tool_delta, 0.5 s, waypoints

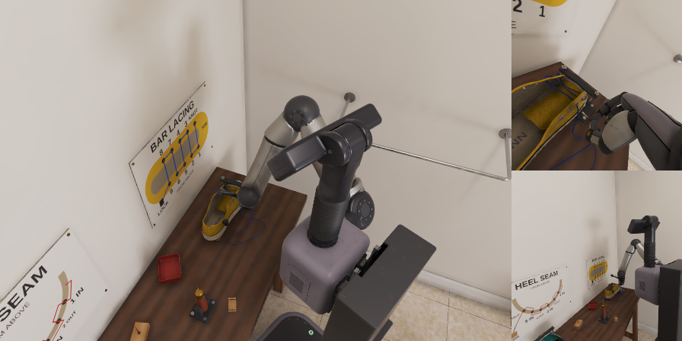R -36 986 778, -25 96 8, 39 3 92, 0, tips 15 33 90, 16 44 92, 5 38 53, -8 36 46. Base. Camera 1098, 0 73 69, 100 0 0

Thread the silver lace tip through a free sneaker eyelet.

R503501504500499500500t502512492i502487491m500500500r500500500 B500500500
